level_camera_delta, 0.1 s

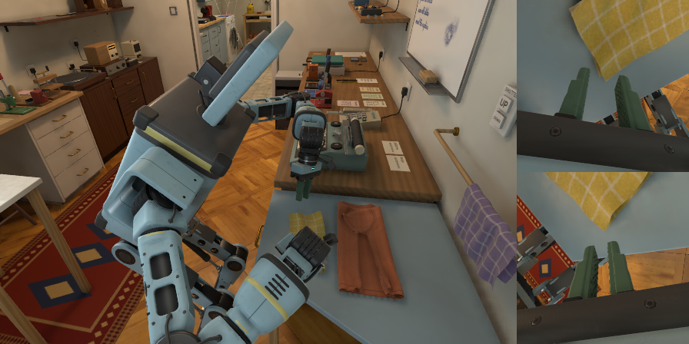R 65 650 540, -10 84 53, 62 47 -63, 13. L 130 640 821, -13 95 -28, -69 -28 -66, 30. Base. Camera 1459, -2 55 84, 100 4 0

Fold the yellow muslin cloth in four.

R500500500500500500500 L502499483510489497500 B500500500
